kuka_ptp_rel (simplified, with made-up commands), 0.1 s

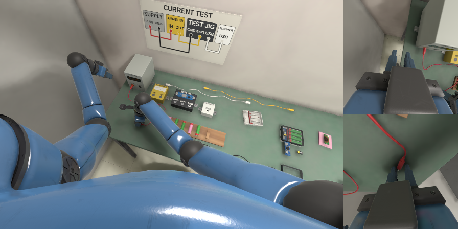R joints -47 31 63 15 -84 124, 428 246 21, -7 29 -95, -97 -23 0, 24. L joints 29 32 81 18 -90 -37, 648 450 143, 47 -10 -88, -20 -98 0, 24. Torso joints 695. Base. Camera 95 8 782, 47 6 -88, 12 -99 0

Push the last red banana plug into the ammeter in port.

R: PTP_REL {A1 1.08, A2 -1.12, A3 1.77, A4 2.83, A5 0.63, A6 -1.07}
